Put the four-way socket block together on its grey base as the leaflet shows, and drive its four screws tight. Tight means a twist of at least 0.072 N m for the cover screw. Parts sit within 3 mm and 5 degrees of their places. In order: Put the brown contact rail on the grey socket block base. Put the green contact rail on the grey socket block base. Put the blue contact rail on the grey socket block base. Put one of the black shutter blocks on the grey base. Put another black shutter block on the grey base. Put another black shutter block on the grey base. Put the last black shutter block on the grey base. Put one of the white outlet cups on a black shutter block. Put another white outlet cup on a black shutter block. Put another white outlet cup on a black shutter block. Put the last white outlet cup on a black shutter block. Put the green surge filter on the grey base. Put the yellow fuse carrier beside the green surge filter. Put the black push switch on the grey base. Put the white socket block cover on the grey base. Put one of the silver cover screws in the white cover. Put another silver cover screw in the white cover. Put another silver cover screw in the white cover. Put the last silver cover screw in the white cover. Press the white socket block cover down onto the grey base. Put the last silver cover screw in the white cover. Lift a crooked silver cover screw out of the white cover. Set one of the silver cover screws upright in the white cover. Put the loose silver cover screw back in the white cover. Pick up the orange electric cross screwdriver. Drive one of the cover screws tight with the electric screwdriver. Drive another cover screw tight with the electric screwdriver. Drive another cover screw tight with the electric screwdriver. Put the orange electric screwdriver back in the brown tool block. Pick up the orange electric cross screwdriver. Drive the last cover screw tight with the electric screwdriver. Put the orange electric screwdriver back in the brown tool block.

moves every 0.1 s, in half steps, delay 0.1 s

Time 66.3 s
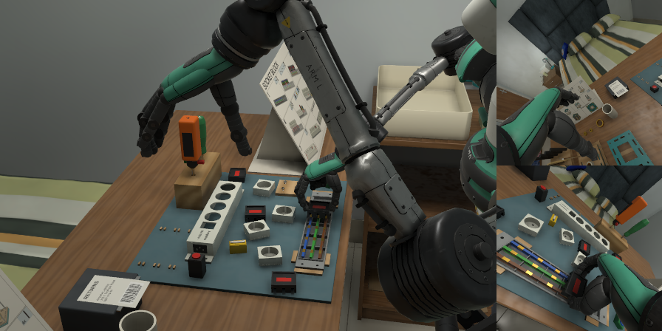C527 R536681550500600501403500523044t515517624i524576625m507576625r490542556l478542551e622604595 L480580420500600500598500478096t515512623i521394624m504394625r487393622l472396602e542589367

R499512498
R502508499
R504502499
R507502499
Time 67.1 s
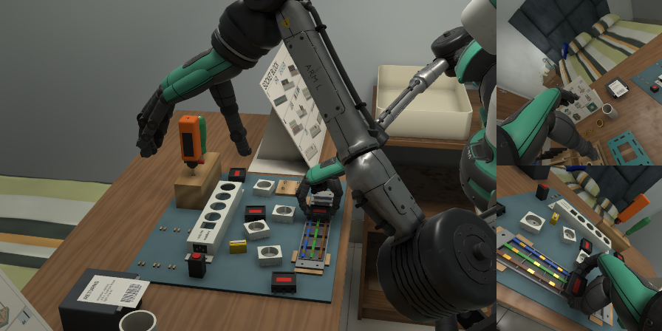C527 R537683549499600500403499523044t515518624i524577626m507577626r490542556l478542551e623604595 L480580421500600500598500479096t515512623i521394624m504394625r487393622l472396602e542590367

R500506503
R499506506t504529492m499484495r500501500
R498504504
R497504500
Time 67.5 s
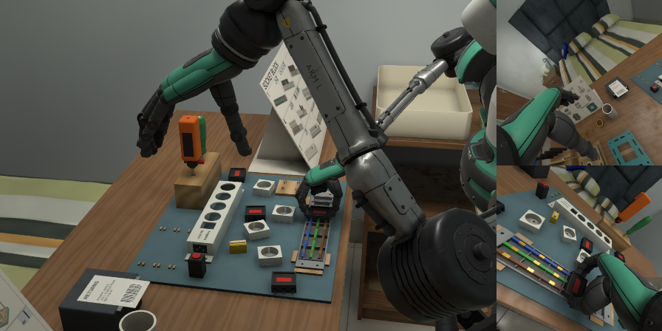C527 R537685550500600500403500523044t516517624i524576626m506576625r490543556l478542551e622605595 L480580420500600500598500479096t515512623i521394624m504394625r487393622l472396602e542590367

R499508498
R499508498
R500506500
hold
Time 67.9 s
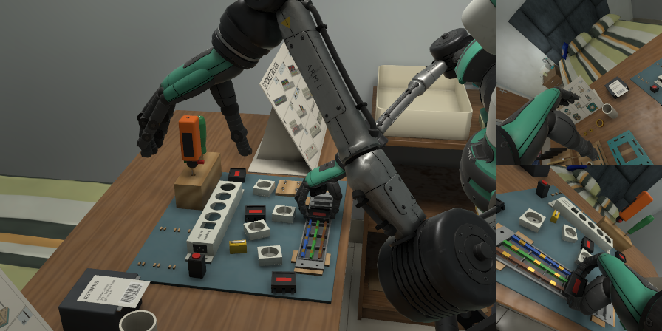C527 R537686550500600500403500523044t516517624i524576626m506576625r490543556l478542551e622605595 L480580420500600500598500478096t515512623i521394624m504394625r487393622l472396602e542590367

hold
hold
Rt501515498i499492499m500492499
Rt501500500i500499500m500499500
Rt500499500i500501500m500501500
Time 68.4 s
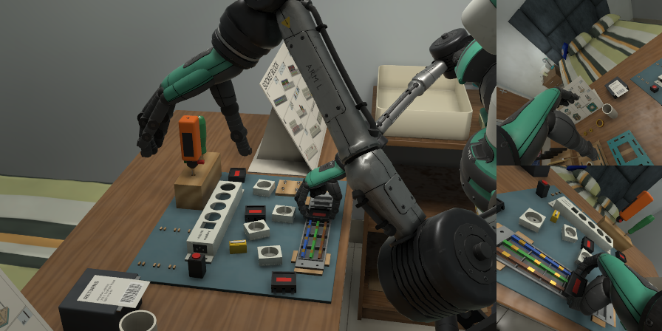C527 R537686550500600500403500523044t516517624i524576626m506576625r490543556l478542551e622605595 L480580421500600500598500479096t515512623i521394624m504394625r487393622l472396602e542589367

Rt500499500i500502500m500502500
Rt500499500i500502500m500502500
Rt500498500i500503500m500502500
Rt500494500i500506500m500507500r500498503l500499503
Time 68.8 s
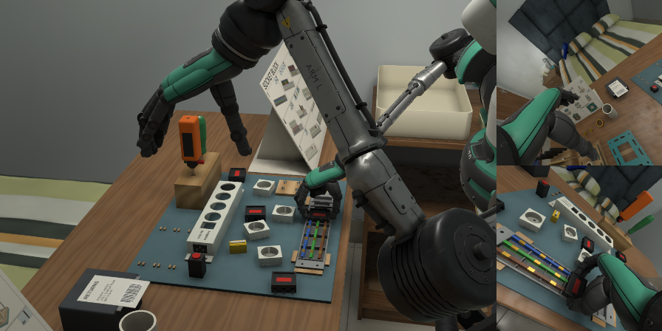C527 R537686550500600500403500523049t516514625i524578626m506579626r490543556l478542551e622606595 L480580420500600500598500479096t515512623i521394624m504394625r487393622l472396602e542590367

Rt500495500i500505500m500505500r500499503
Rt499497500r500498507l501498506
hold
R502492499t499500500r500500504l500500503
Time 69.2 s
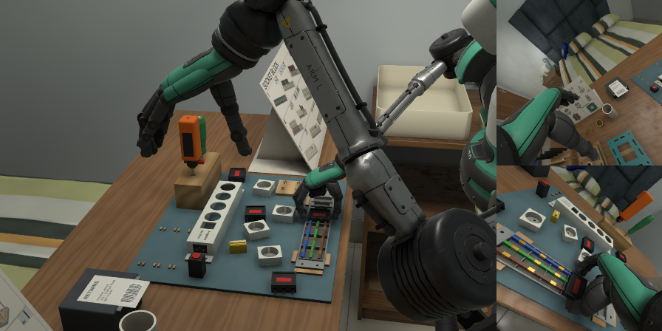C527 R537686550500600500403500523060t516509625i524584626m506584626r490541560l478540554e622606595 L480580420500600500598500479096t515512623i521394624m504394625r487393622l472396602e542589367

R500476497r500500502l500500502
R494470484500498500500t500501500r500500502
R484478459e465506498
R470490426500494500500r500499501l501500501
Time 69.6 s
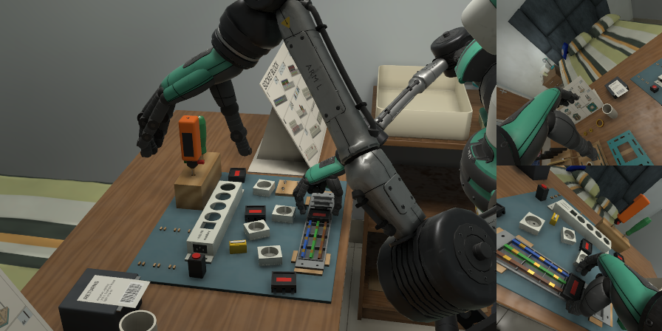C527 R536683549500600500403500523060t515509625i524584626m506584626r490541565l478539558e622605595 L480579421500600500598500478096t515512623i521394624m504394625r487393622l472396602e542589367

R460494401500492500500
R453496383500490500500
R451496375500490500500
R451496372500490500500e381546438
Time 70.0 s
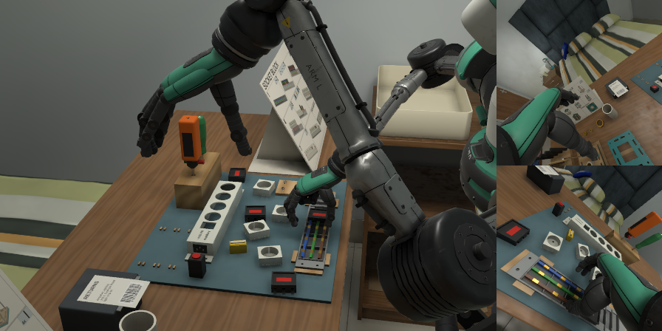C527 R529681531500600500402500518059t515510625i524584626m506584626r490540566l479539559e605612592 L480580421500600500598500479096t515512623i521394624m504394625r487393622l472396602e542590367

R451498372500492500500e385538427
R453498378501492502500e395532420
R457500385500492500500e414528421
R465502407500492500500e435522431
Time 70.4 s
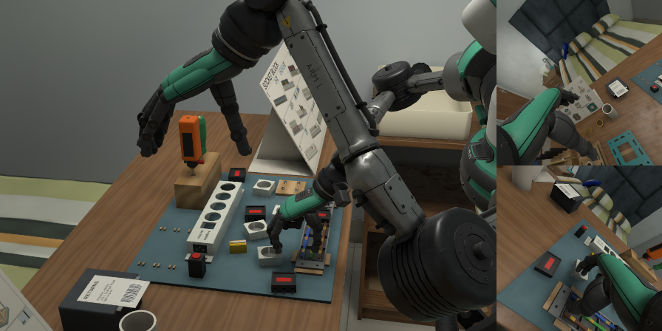C527 R518681505500600500401500512059t515510625i524584626m506584626r490540566l479539559e582620578 L480579421500600500598500479096t515512623i521394624m504394625r487393622l472396602e542589367

R474502434498494501500e457514448
R487506462
R494502484
hold
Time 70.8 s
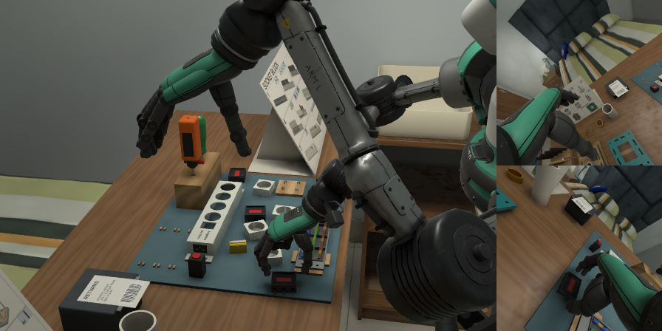C527 R512682491500600500400500508059t515510625i524584626m506584626r490540566l479539559e571624567 L480580420500600500598500479096t515512623i521394624m504394625r487393622l472396602e542590367

hold
hold
R498510501500498500500
R497520503
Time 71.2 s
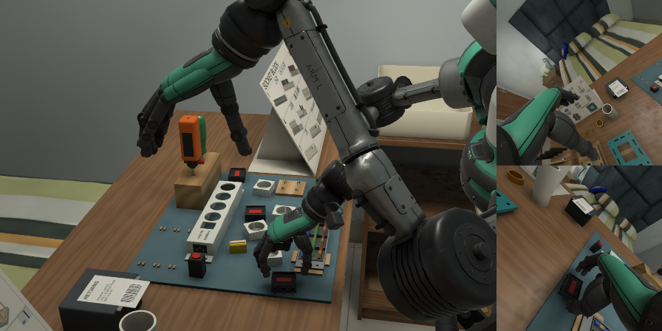C527 R512682490500600500400500508059t515510625i524584626m506584626r490540566l479539559e571624567 L480579421500600500598500479096t515512623i521394624m504394625r487393622l472396602e542590367

R497528503
R498526501
R500516500
hold
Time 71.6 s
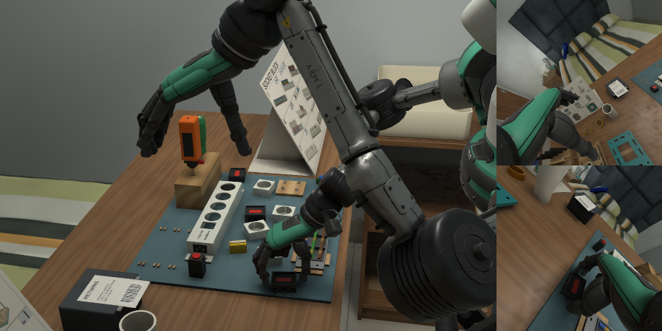C527 R512687491500600500400500507059t515510625i524584626m506584626r490540566l479539559e572626566 L480580420500600500598500479096t515512623i521394624m504394625r487393622l472396602e542590367

hold
Rt500502500i500498500m500497500
Rt500504500i500496500m500495500
Rt500504500i500496500m500495500
Rt500504500i500495500m500495500
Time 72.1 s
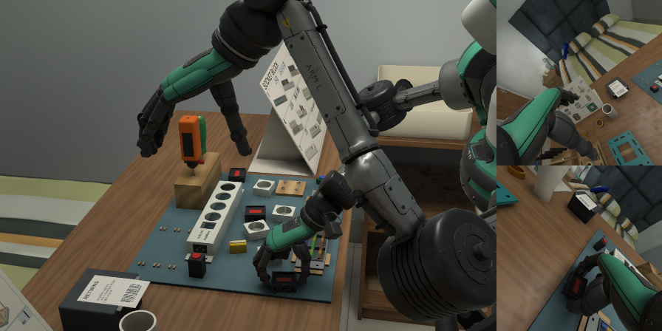C527 R512687491500600500400500507055t515511625i524582626m506581626r490540566l479539559e572626566 L480580420500600500598500479096t515512623i521394624m504394625r487393622l472396602e542590367

R500500500t500504500i500495500m500494500
Rt500504500i500495500m500494500
Rt500499500i500494500m500500499
Rt500506499i500497499m500497498
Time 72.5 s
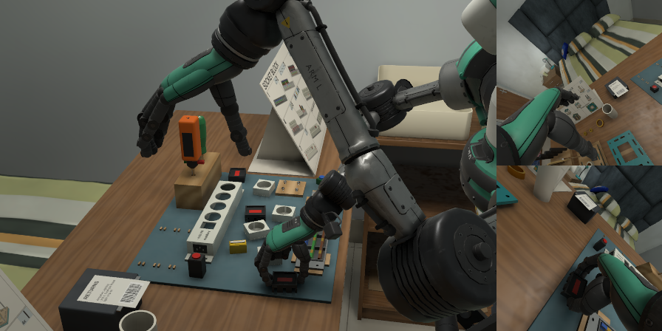C527 R511687491500600500400500507047t515514625i524577626m506576626r490540566l479539559e572626566 L480580420500600500598500479096t515512623i521394624m504394625r487393622l472396602e542590367

Rt501518497i499493498m500492497r500501498l500500498
Rt502529494i498489498m500487497r500500497
Rt502530493i498487497m499486496r500500497l501500497
Rt502530493i499485497m499485496r500500497
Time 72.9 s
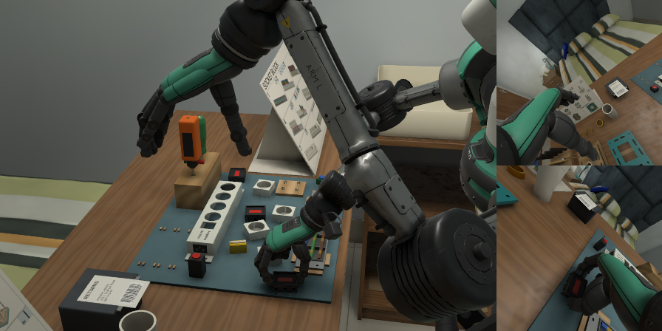C527 R512687491500600500400500507045t515516624i524576625m507575625r490540564l479539558e572626566 L480580420500600500598500479096t515512623i521394624m504394625r487393622l472396602e542590367

Rr500500497l501501498
Rr500500497l500500498
Rm500485496r500500497l500500498
hold
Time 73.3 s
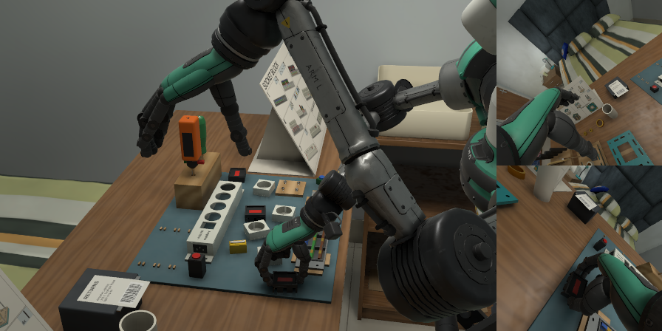C527 R512687491500600500400500507044t515516624i524575625m506575625r490540561l479540555e572626566 L480580420500600500598500479096t515512623i521394624m504394625r487393622l472396602e542590367

R500490500r500501497l500501498
R500476500
R506462513
R518454537500504500500r500501499l500501499
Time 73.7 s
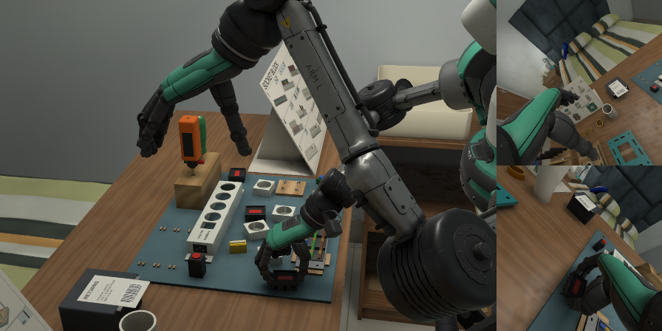C527 R511685491500600500400500507044t515516624i524575625m506575625r490541557l478540552e572625566 L480580420500600500598500479096t515512623i521394624m504394625r487393622l472396602e542590367

R529456567500506500500e537468558
R541464591500508500500e560462572
R548474608502510499500r499501499e581462579
R553478614502512499500e595462577
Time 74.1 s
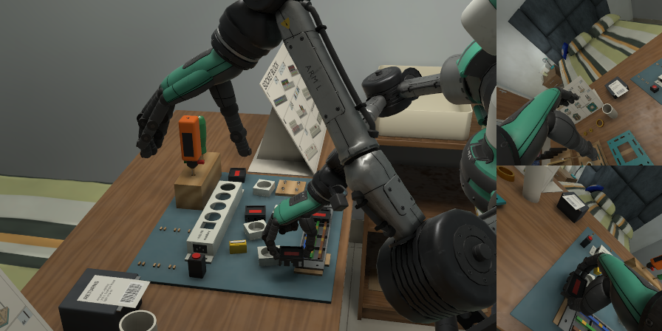C527 R517677502499600500401499511044t515516624i524575625m506575625r490542557l478541551e579620576 L480580420500600500598500479096t515512623i521394624m504394625r487393622l472396602e542590367

R553484614502512499500e604460570
R552488613500510500500e612456560
R547498604500508500500e608456546
R540514589500508497500
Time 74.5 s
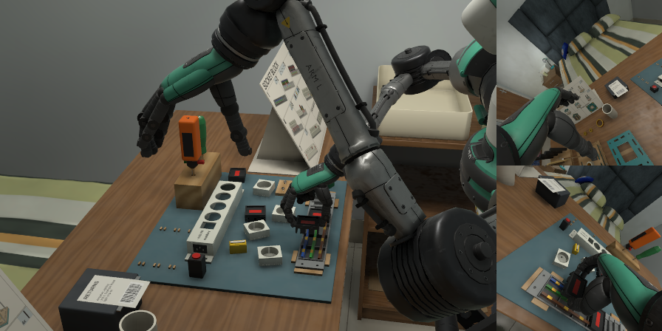C527 R527673525499600500402499518044t515516624i524575625m506575625r489542556l478541551e600611590 L480579421500600500598500478096t515512623i521394624m504394625r487393622l472396602e542589367

R527526561500506497500
R514536530
R504530507
R499516498
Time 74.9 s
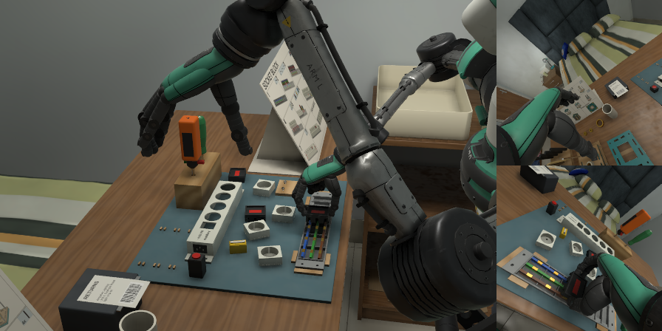C527 R534678538500600500403500522044t515516624i524575625m506575625r489542556l478541551e613607594 L480579421500600500598500479096t515512623i521394624m504394625r487393622l472396602e542590367

Rt504530492r500501500
R500500500
hold
hold
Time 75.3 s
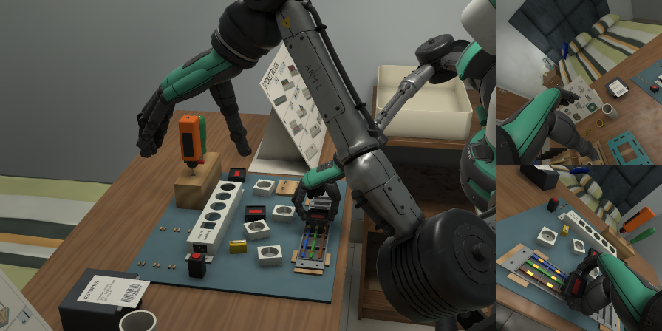C527 R534680538500600500403500522044t516516624i524575625m506575625r490543556l478541551e613608594 L480580420500600500598500479096t515512623i521394624m504394625r487393622l472396602e542590367

R498504501
R496510501
R496514501
R498516501t501530493
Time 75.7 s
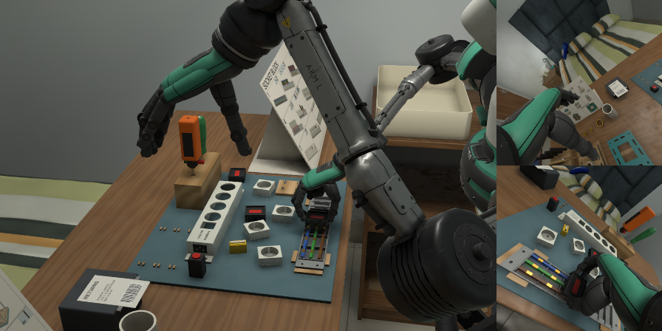C527 R533681538500600500403500522044t516516624i524575625m506575625r490543556l478541551e612609594 L480580420500600500598500478096t515512623i521394624m504394625r487393622l472396602e542590367

R500512500
R502508499
R503502500
R504502499
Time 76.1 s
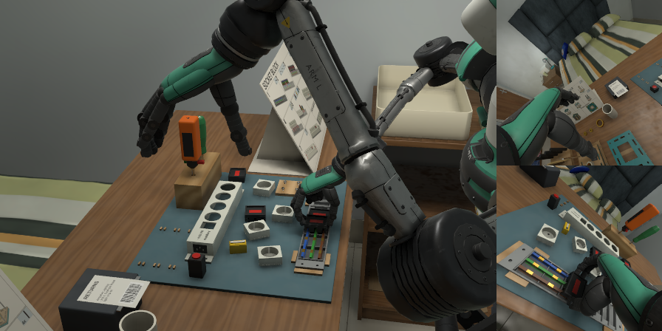C527 R533683538500600500403500522044t516516624i524575625m506575625r490543556l478541551e612610593 L480580421500600500598500479096t515512623i521394624m504394625r487393622l472396602e542590367

R506500498
R506500498
R504502499
R502504499
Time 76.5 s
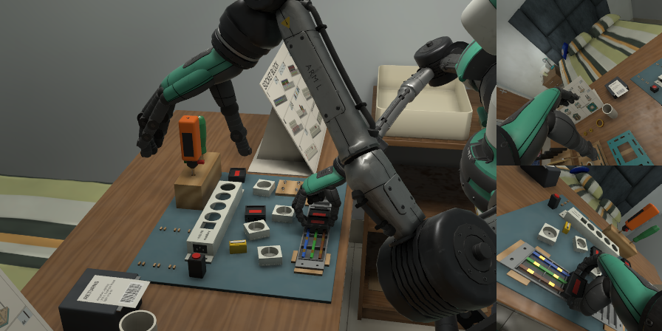C527 R534684538500600500403500522044t515516624i524575625m506575625r490543556l478541551e612610593 L480580421500600500598500479096t515512623i521394624m504394625r487393622l472396602e542590367

R500506503
R499504506
R498504504
R498506501
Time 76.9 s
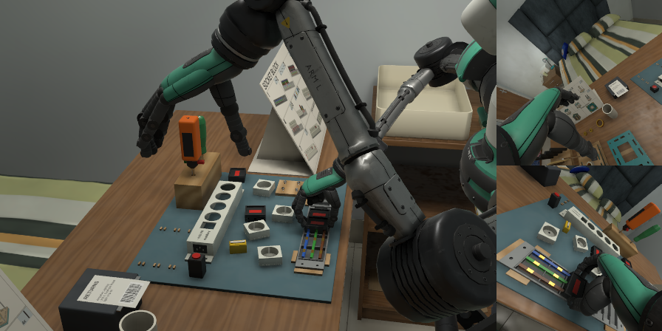C527 R534685538500600500402500522044t515516624i524575625m506575625r490543556l478541551e612610593 L480580420500600500598500479096t515512623i521394624m504394625r487393622l472396602e542590367

R499508498
R499508498
R499504498
hold
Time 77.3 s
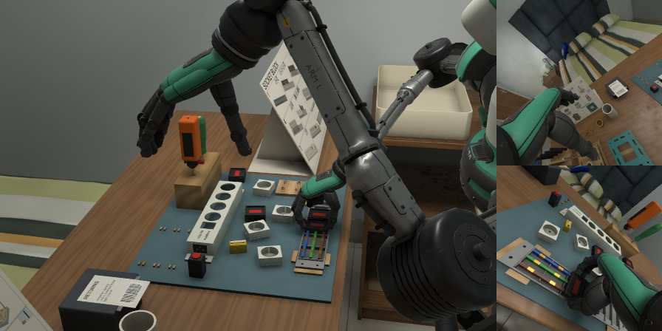C527 R534686538500600500403500522044t515516624i524575625m506575625r490543556l478541551e612611593 L480580420500600500598500479096t515512623i521394624m504394625r487393622l472396602e542590367

hold
Rt501515498i499493499m500492498
Rt499500500i500499500m500499500
Rt500499500i500501500m500501500
Rt500499500i500502500m500502500
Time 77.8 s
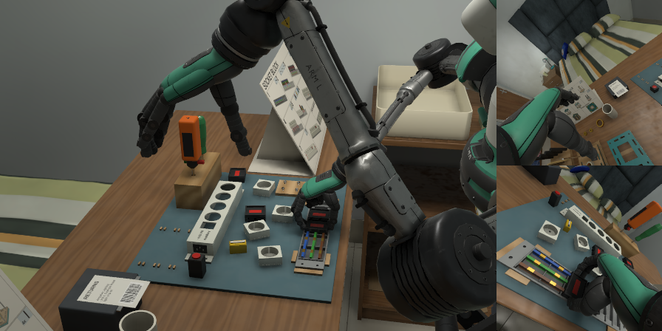C527 R533686538500600500403500522047t515514625i524575625m507575625r490543556l478541551e612611593 L480580420500600500598500479096t515512623i521394624m504394625r487393622l472396602e542590367

Rt500499500i500502500m500502500
Rt500498500i500503500m500503500
Rt500494500i500507500m500507500r500499502l500499501
Rt500496500r500498506l501497503
Rt500498500r500499505l501498505
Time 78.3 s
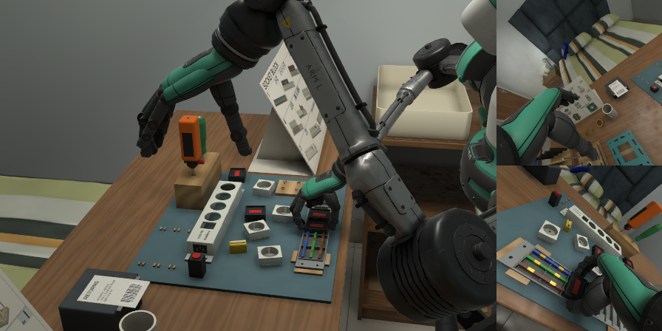C527 R533686538500600500403500522057t515509625i524582625m507582626r490542557l478541552e612611593 L480580420500600500598500479096t515512623i521394624m504394625r487393622l472396602e542590367

Rt500501500
R502494499r500500502l500500503
R502484499r500500502
R500474500r500500502l500500502
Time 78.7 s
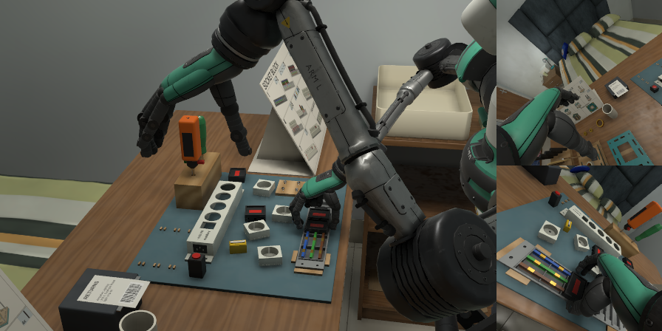C527 R534686538500600500403500522059t515509625i524584625m507584625r490541563l478539557e612611593 L480580421500600500598500479096t515512623i521394624m504394625r487393622l472396602e542590367

R500472500r500500502
R500478500l501500502
R500488500
Rr500499501
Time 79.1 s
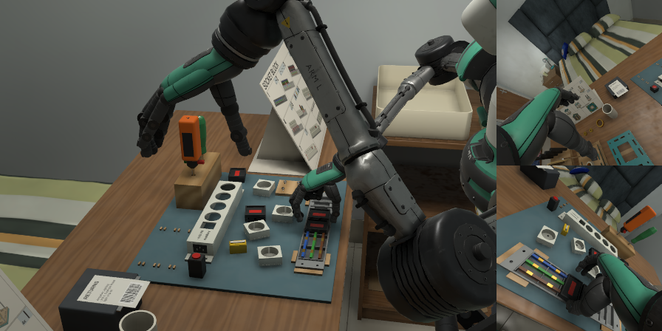C527 R533681538500600500403500522059t515509625i524584625m507584625r490541565l479539559e613609594 L480580420500600500598500479096t515512623i521394624m504394625r487393622l472396602e542590367

hold
Rr500499501
hold
Rt500498500i498503501m499495498
Rt500491501i496510501m498481489
Rt500484500i494514500m499463469
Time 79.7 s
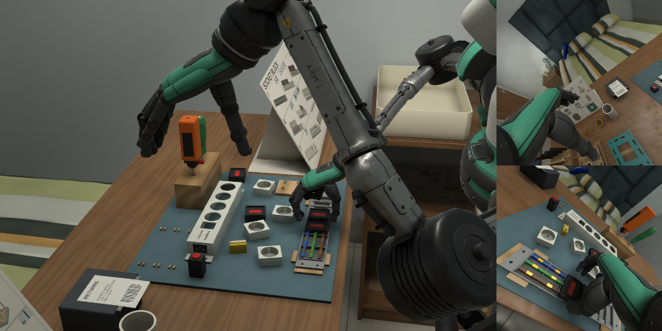C527 R533681538500600500403500522060t515508625i523587626m506580624r490540566l479539560e613609594 L480580420500600500598500479096t515512623i521394624m504394625r487393622l472396602e542590367

Rt501482498i494515498m500468461
Ri495511497m501483464
hold
Rm501499492
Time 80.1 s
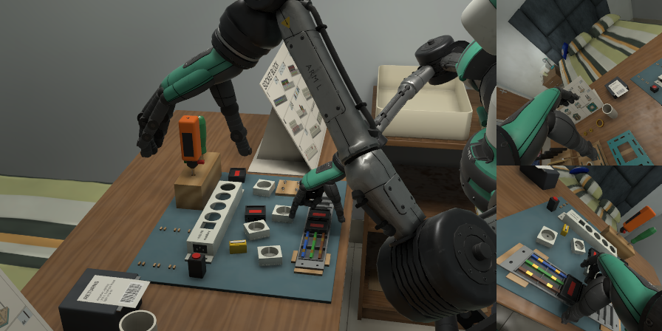C527 R533681538500600500403500522069t515489623i516604624m506544579r490540566l479539560e613609594 L480580420500600500598500479096t515512623i521394624m504394625r487393622l472396602e542590367

Rt500499500i500501500
Rm500500499
hold
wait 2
R500486500t500503501i500491502
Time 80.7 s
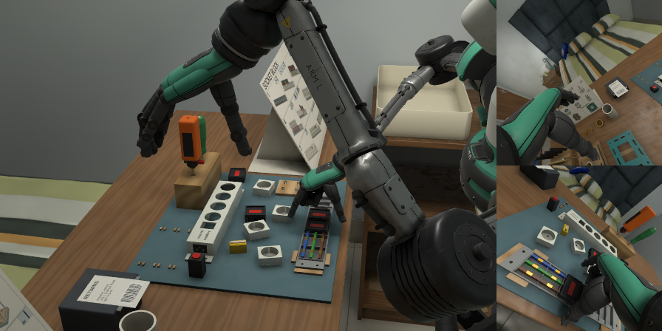C527 R533681538500600500403500522072t515488623i515606624m506543575r490540566l479539560e613609594 L480580420500600500598500479096t515512623i521394624m504394625r487393622l472396602e542590367

R497472503t500508502i500485502
R477468513500496500500t500511501i500484501
R454478525500492500500t500512500i500489500
R428492541500490500500t500510500i500496500
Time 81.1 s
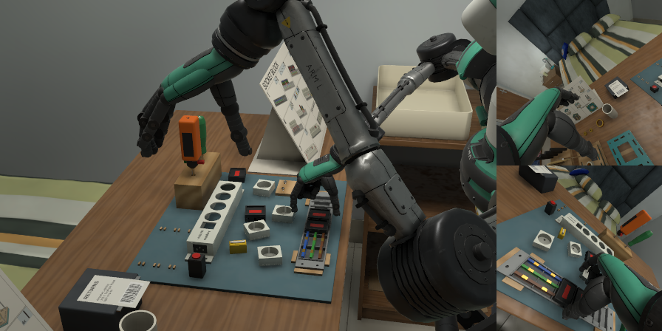C527 R531676540500600500402500521053t516498625i515589626m506543575r490540566l479539560e613607594 L480579420500600500598500479096t515512623i521394624m504394625r487393622l472396602e542590367

R410502551500488500500t500510500i500495500e466496494
R401510556500486500500t500503500
R402512555501486502500t500510500i500486499m500500497r500500498l500501498
R413516549500488503500t499502500i499499500m501500500r501500500l500501500
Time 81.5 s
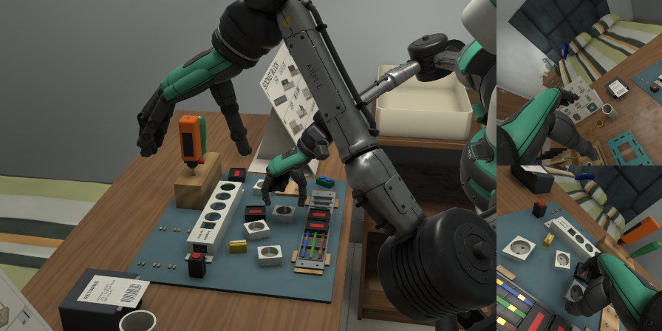C527 R513677550501600500401501512040t516507625i515582626m506543574r490540566l479539560e607607593 L480580421500600500598500478096t515512623i521394624m504394625r487393622l472396602e542589367

R426516543500490503500i500501500m500500501r500500501
R447518531498492501500t500499500i500506500r500500501l500500501
R467520520
R485514510501498502500
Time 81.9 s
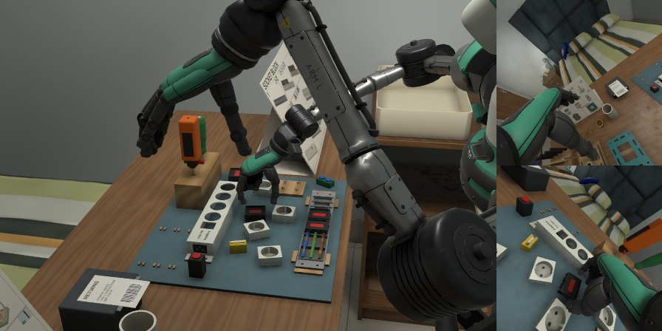C527 R500680558500600500400500506037t515510625i515582625m506543575r490540566l479540560e599609590 L480580421500600500598500479096t515512623i521394624m504394625r487393622l472396602e542589367

hold
hold
R502500499
hold
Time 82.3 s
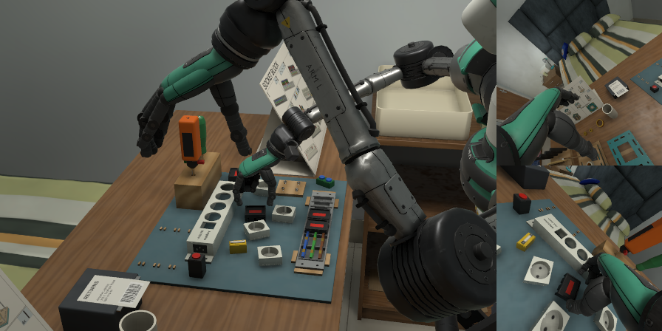C527 R499682559500600500400500505037t515511625i515583625m506543575r490540566l478540560e598610590 L480580420500600500598500479096t515512623i521394624m504394625r487393622l472396602e542589367

R500504500
R501514502
R501522502
R500526500
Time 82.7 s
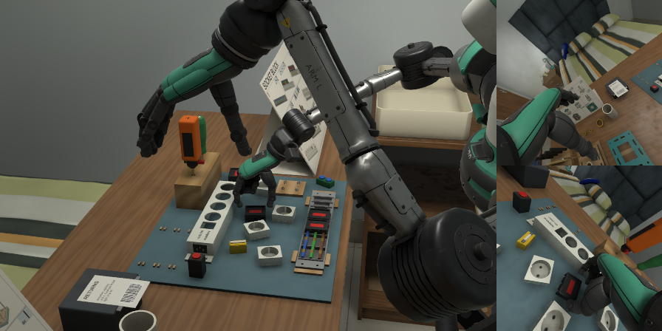C527 R499684559500600500400500505037t515511625i515583625m506543575r490540566l478540560e598610590 L480580420500600500598500479096t515512623i521394624m504394625r487393622l472396602e542589367

R500520500
R500512500
hold
hold
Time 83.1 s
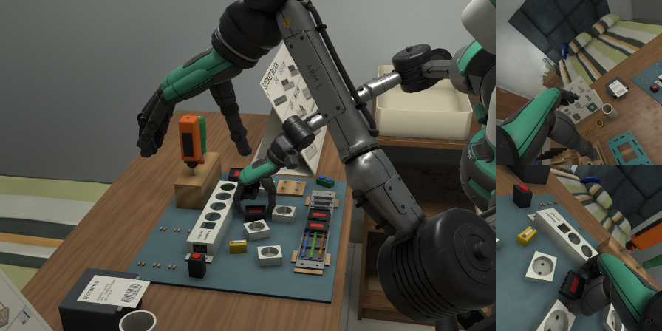C527 R499687559500600500400500505037t515511625i515583625m506543575r490540566l478540560e597612589 L480580421500600500598500479096t515512623i521394624m504394625r487393622l472396602e542589367

Rt500505500i500495500
hold
Ri500495500
Rt500504500i500495500
Rt500499500i500495500
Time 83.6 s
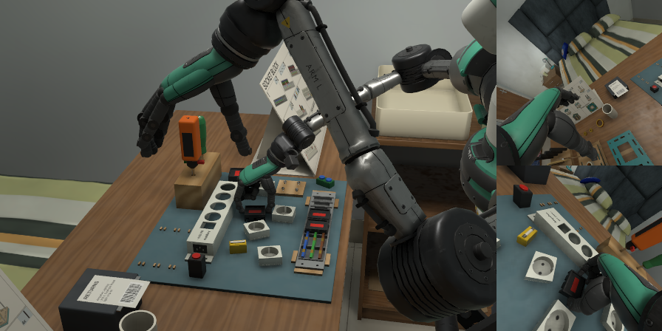C527 R499687559500600500400500505031t515515625i515578625m506543575r490540566l478540560e597612589 L480580421500600500598500479096t515512623i521394624m504394625r487393622l472396602e542589367

Rt501509499i501491499m500500499r500500499l500500499
Rt501520496i502481496m500500497r500500497l500500497
Rt502530493i503474493l501500497
Rm500500497r500500497
R500498500t502530492i503471492m500500497r500500497l501501498
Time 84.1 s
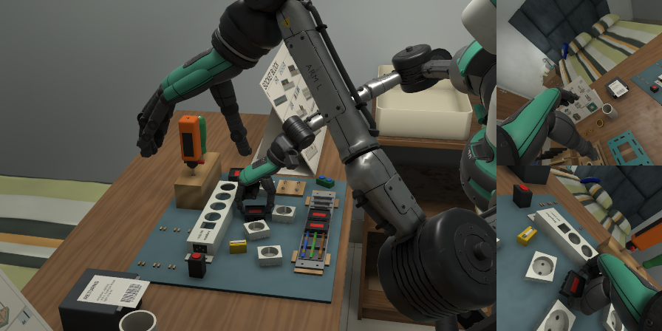C527 R499687559500600500400500505028t515517624i515575625m506544572r490540563l479540557e597612589 L480580420500600500598500479096t515512623i521394624m504394625r487393622l472396602e542589367

Rm500500497r500500497l500500498
Rm500500497r500500497l500500498
Rm500500497r500500497l500500498
R500496500
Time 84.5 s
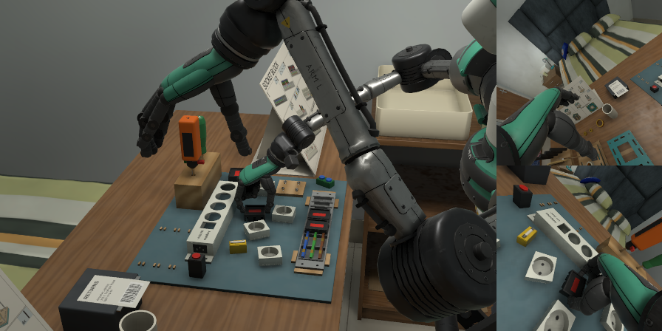C527 R499687559500600500400500505027t515517624i514576625m506544568r490540560l479540554e597612589 L480580420500600500598500479096t515512623i521394624m504394625r487393622l472396602e542589367

R500482500m500500497r500501498l500501498
R505464496
R526452478500502500500e517478512
R550450454500506500500m500501498r499501499l500501499e528478515
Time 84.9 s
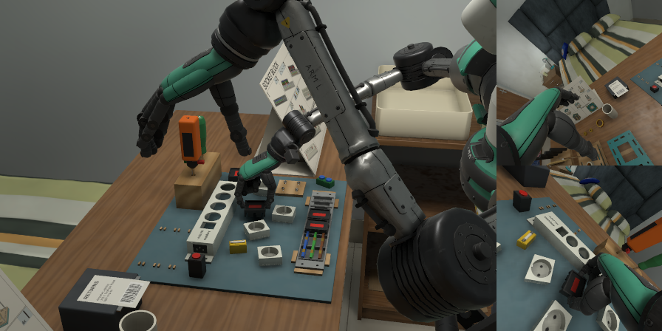C527 R499682558500600500400500505027t515517624i514576625m506544565r490541558l478541552e598611590 L480580421500600500598500479096t515512623i521394624m504394625r487393622l472396602e542589367

R575460430500510500500e533484514
R590468415500512500500
R598478408499514498500t501529493r500501499
R598484408499514498500
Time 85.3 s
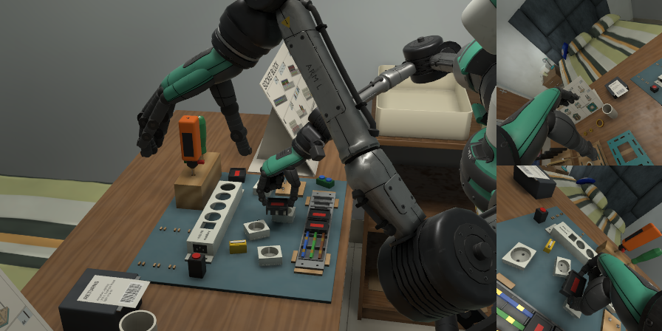C527 R514675544499600500401499512028t515517624i514576625m506545563r490541557l478542551e604608592 L480579420500600500598500478096t515512623i521394624m504394625r487393622l472396602e542589367

R589500419500512497500
R575514430500510497500
R547532456
R519538482
